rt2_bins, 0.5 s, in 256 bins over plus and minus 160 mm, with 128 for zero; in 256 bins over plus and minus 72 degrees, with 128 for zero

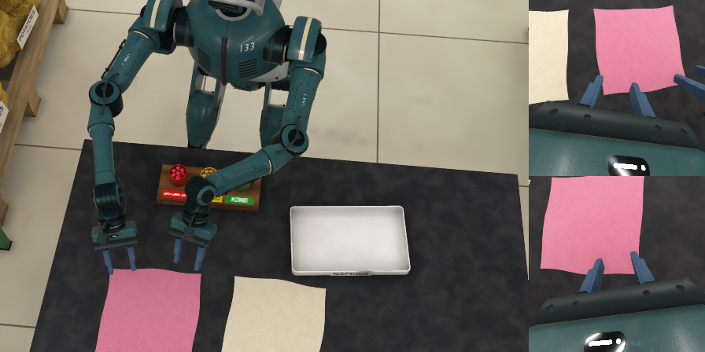R 755 -126 58, 55 24 -80, 40 -92 0, 48. L 716 47 101, 60 -5 -80, -15 -99 -5, 48. Base. Camera 1387 392 1812, -49 -11 -87, -23 97 1

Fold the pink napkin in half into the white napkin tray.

0 128 128 128 128 128 128 144 137 128 101 125 129 133 144 128 128 128
